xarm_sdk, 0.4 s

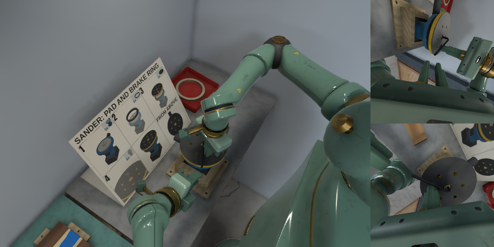R 344 -123 1071, 0 -1 -100, 90 -43 1, 0. L 329 -17 1090, -11 -87 -49, -5 -49 87, 15. Base. Camera 209 309 1810, 27 -53 -81, -85 -52 6
right.set_servo_cartesian([344.5, -123.2, 1070.9, 179.7, 0.2, 64.3])
right.set_gripper_position(0)
left.set_servo_cartesian([329.3, -17.5, 1089.8, 119.2, 0.6, -7.1])
left.set_gripper_position(118)
base.move(0.0, 0.0, 0.0)

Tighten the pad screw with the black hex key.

right.set_servo_cartesian([416.3, -143.1, 1069.7, 179.9, 0.0, 64.4])
left.set_servo_cartesian([329.3, -17.8, 1090.0, 119.2, 0.6, -7.1])
base.move(-0.1, 0.0, 0.0)
